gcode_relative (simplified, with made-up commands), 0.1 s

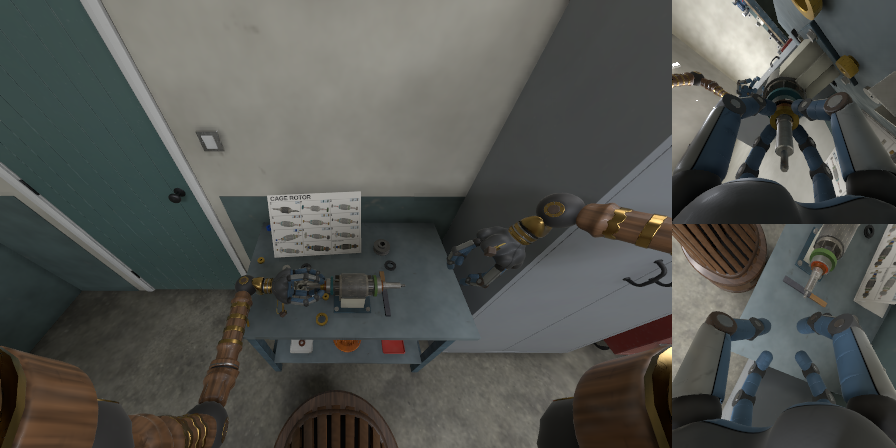R 494 -401 286, 0 43 -90, 96 -24 -11, 58, tips 0 -39 179, 38 0 179, 0 39 179, -39 0 179. L 536 57 115, 0 -100 0, 2 0 -100, 37, tips 0 29 178, 27 -1 177, -1 -28 177, -29 0 177. Base. Head 0 46. Camera 115 -4 895, 69 0 -72, 0 -100 0

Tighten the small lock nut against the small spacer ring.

T1 G91 G1 X0.0 Y0.0 Z0.0 A0.0 B0.0 C0.0 S57.6
T2 G91 G1 X0.2 Y0.4 Z0.3 A0.0 B1.3 C0.0 S39.0
T2 M100 (thumb) 0.0 0.9 0.2
